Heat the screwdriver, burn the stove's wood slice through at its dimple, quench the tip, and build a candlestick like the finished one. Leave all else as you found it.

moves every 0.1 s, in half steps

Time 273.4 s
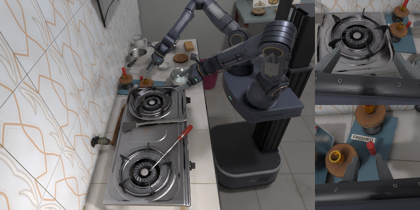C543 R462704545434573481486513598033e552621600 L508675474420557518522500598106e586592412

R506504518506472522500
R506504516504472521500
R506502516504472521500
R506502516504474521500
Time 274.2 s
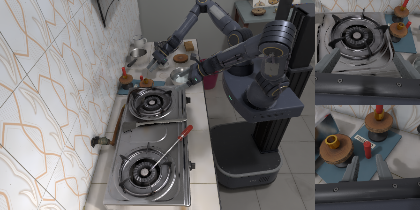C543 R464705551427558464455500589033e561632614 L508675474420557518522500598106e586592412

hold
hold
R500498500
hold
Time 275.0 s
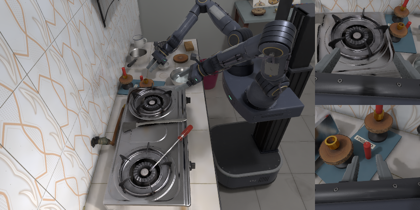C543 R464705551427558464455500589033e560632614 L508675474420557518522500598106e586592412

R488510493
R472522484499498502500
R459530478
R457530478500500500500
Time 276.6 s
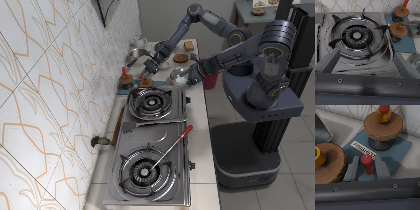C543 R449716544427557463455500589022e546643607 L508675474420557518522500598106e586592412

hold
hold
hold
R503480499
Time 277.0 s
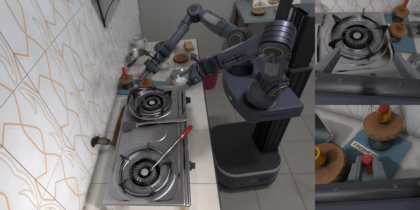C543 R449716544427557463455500589018e546643607 L508675474420557518522500598106e586592412

R503458499
R503430499
R503414499
R503404499
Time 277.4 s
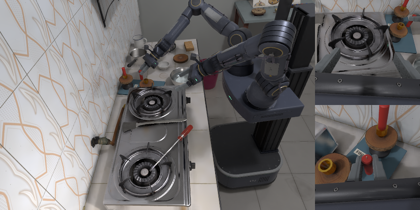C543 R449703544427557463455500589018e548627601 L508675474420557518522500598106e586592412

R503410499
R504434495
R506466492
R505492493
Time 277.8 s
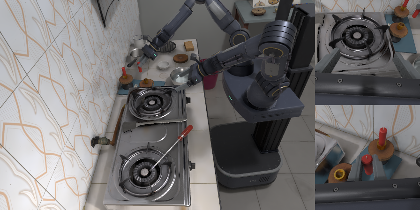C543 R450689543427557463455500589018e552609587 L508675474420557518522500598106e586592412

hold
hold
hold
hold
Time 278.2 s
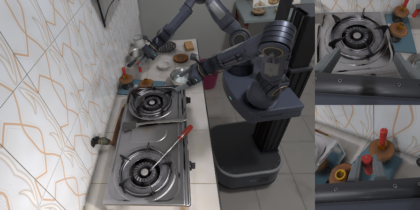C543 R450689542427557463455500589018e552609587 L508675474420557518522500598106e586592412

hold
R509500484
R518500468
R523502456
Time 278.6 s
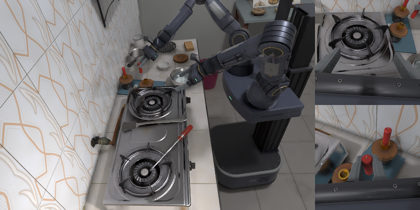C543 R452690539427557463455500589018e552611590 L508675474420557518522500598106e586592412

R527502446
R529500443
R528500444
R520506463
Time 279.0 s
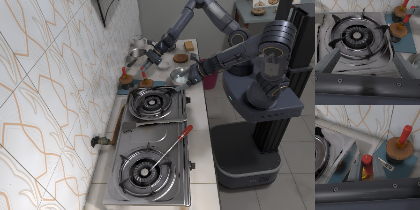C543 R457690527427557463455500589018e550618595 L508675474420557518522500598106e586592412

R511512479
R506514492
R503516497
R502514501
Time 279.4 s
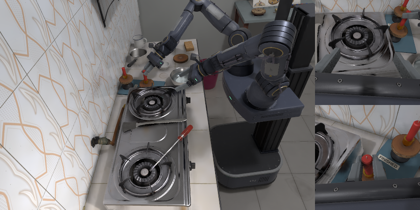C543 R458693524427557463455500589018e548622597 L508675474420557518522500598106e586592412

R502512501
R502508501500500500500
hold
hold
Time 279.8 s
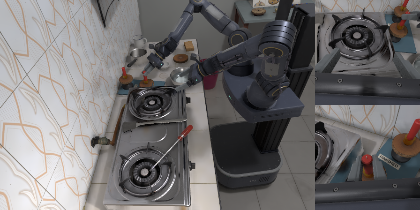C543 R458694524427557462455500589018e548624598 L508675474420557518522500598106e586592412

R502510501
R500516500
R500518500
R500516500
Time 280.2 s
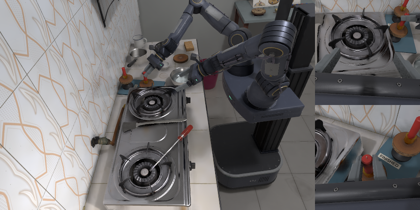C543 R458696524427557463455500589018e547626599 L508675474420557518522500598106e586592412

R500518500
R500522500
hold
hold
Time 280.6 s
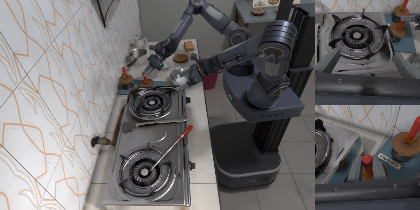C543 R458696524426556463454500589018e546627599 L508675474420557518522500598106e586592412

R500518500
R500512500
R500506500
R500502500501500498527
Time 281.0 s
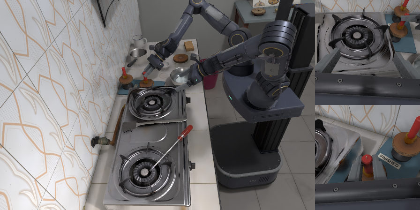C543 R458696524427557463455500589018e547626599 L508675474420557518522500598106e586592412

hold
R502500501
hold
R503498499
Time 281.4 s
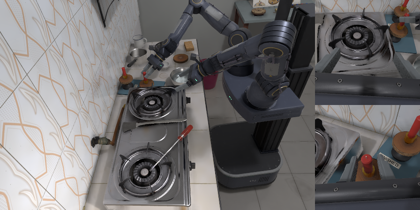C543 R458697524427557463455500589045e547626598 L508675474420557518522500598106e586592412

hold
hold
hold
R511486505
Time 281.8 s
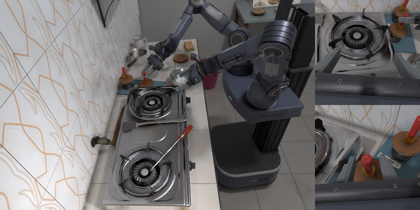C543 R458697524427557463454500589045e547626598 L508675474420557518522500598106e586592412

R524474510
R537462516500502500500
R548458520501504498540
R563460525502510496540
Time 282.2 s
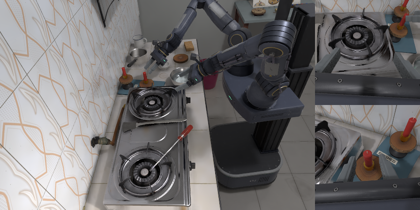C543 R466689528427558464456500590045e555617600 L508675474420557518522500598106e586592412

R575466528502514496540
R582470528502518494540
R583472529500520494531
R583474529502520494500
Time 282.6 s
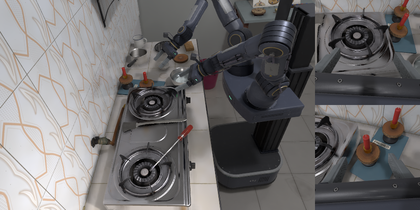C543 R483682534425561474468500595088e570605599 L508675474420557518522500598106e586592412

R580476527502520494500
R561482519502516494500
R540488513502510496500
R518494508
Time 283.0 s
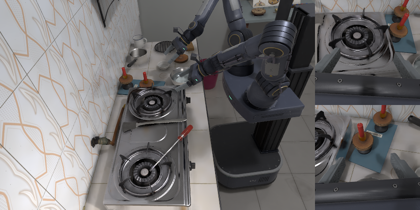C543 R496679539425564484479500598090e584594592 L508675474420557518522500598106e586592412

hold
R503498499
hold
hold
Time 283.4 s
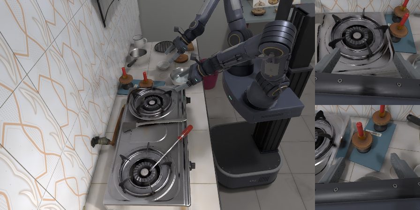C543 R497678539425564484479500598090e585593592 L508675474420557518522500598106e586592412

hold
hold
hold
hold
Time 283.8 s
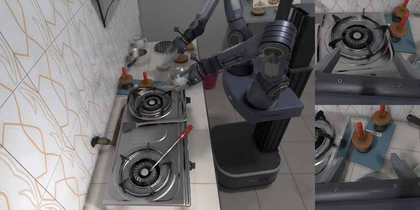C543 R497678539425564484479500598090e585593592 L508675474420557518522500598106e586592412

hold
hold
hold
hold
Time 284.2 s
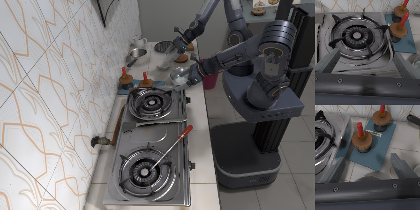C543 R497678539425564484479500598090e585593592 L508675474420557518522500598106e586592412

hold
hold
hold
hold
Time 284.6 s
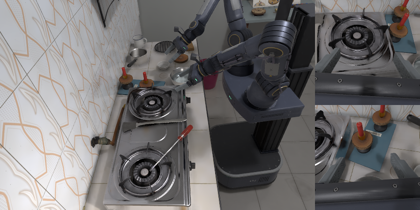C543 R497678539425564484479500598090e585593592 L508675474420557518522500598106e586592412

done
